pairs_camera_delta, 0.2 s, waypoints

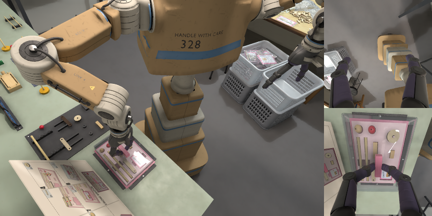R -147 162 745, -7 61 79, 70 -53 48, 10, tips 0 -13 145, 0 13 146. L 439 -95 707, -7 61 79, -95 20 -24, 126, tips 0 75 146, 0 -74 147. Base. Camera 757, 8 -61 -79

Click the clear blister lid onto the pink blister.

R: position x=-1 y=+3 z=+3 rotation rx=+0.0 ry=-0.2 rz=+0.0 grip=-10 thumb thumb_x=+0 thumb_y=+20 thumb_z=-10 index index_x=+0 index_y=-30 index_z=-17 | L: position x=+0 y=+0 z=+0 rotation rx=-0.1 ry=+0.0 rz=+0.0
